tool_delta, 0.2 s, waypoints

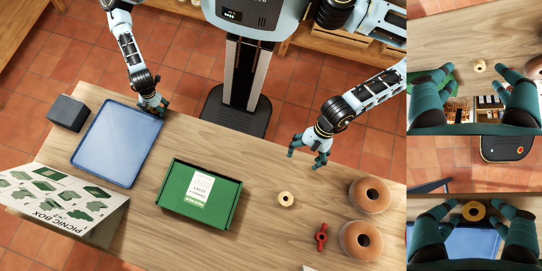R -238 1086 523, 0 100 0, 94 0 -35, 59, tips 18 -37 131, 19 38 131, -19 37 131, -19 -37 131. L 300 931 264, -17 94 -30, 87 0 -50, 69, tips 18 43 131, 19 -42 131, -19 -43 131, -19 43 131. Base. Camera 1960, -3 94 35, 100 3 0

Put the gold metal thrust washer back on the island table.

R500500501500500500491t500505500i500495500m500495500r500505500 L500500500500500500501i500500500m500500500r500500500 B500500500
